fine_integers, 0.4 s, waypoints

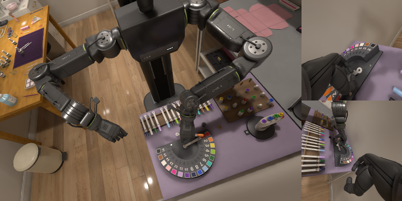R 425 -293 214, 0 0 -100, 67 74 0, 10, tips 15 23 91, 15 56 91, 5 37 62, -8 34 55, -18 32 50. L 487 -46 77, -8 -13 -99, -93 35 3, 0, tips 14 -29 90, 15 -47 91, 6 -37 59, -8 -34 52, -18 -33 47. Base. Camera 684 -107 809, -51 -2 -86, 30 93 -20
42476,-29335,21421,-11330,-29297,43,1041,1451,2325,9073,1467,5580,9110,535,3674,6239,-833,3365,5542,-1784,3244,5005,48698,-4567,7671,17086,-24701,890,37,1422,-2873,8996,1550,-4688,9136,571,-3652,5863,-818,-3439,5181,-1805,-3331,4697,0,0,0

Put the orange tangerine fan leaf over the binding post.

42487,-29351,21411,-11329,-29298,51,1048,1472,2333,9064,1460,5590,9115,467,3680,6219,-835,3373,5585,-1756,3247,5039,53130,-2873,6709,20815,-22045,1090,57,1442,-3075,8910,1555,-4567,9075,567,-3650,5852,-824,-3403,5221,-1777,-3327,4722,-3,-3,2
